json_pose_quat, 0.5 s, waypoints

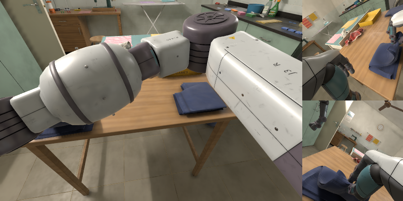R 644 232 112, 39 0 -92, 92 0 39, 0, tips 21 39 153, 29 59 154, 5 58 153. L 697 490 177, 0 0 -100, -82 58 0, 59, tips 21 -19 153, 30 -98 155, 6 -98 155. Base. Head -10 42. Camera 258 -14 464, 73 -13 -67, -17 -99 0
{"right": {"position": [0.644, 0.232, 0.112], "rotation": [0.139, 0.694, 0.692, 0.141], "gripper": 0.000, "thumb": [0.021, 0.039, 0.153], "index": [0.029, 0.059, 0.154], "middle": [0.005, 0.058, 0.153]}, "left": {"position": [0.697, 0.490, 0.177], "rotation": [0.000, 0.461, -0.888, 0.000], "gripper": 0.059, "thumb": [0.021, -0.019, 0.153], "index": [0.030, -0.098, 0.155], "middle": [0.006, -0.098, 0.155]}, "base": [0.000, 0.000, 0.000], "head": [-0.173, 0.731]}

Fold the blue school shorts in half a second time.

{"right": {"position": [0.612, 0.232, 0.063], "rotation": [0.161, 0.689, 0.689, 0.158], "thumb": [0.026, 0.077, 0.138], "index": [0.028, 0.037, 0.142], "middle": [0.007, 0.048, 0.148]}, "left": {"gripper": 0.060, "thumb": [0.021, -0.018, 0.153]}, "head": [-0.174, 0.731]}
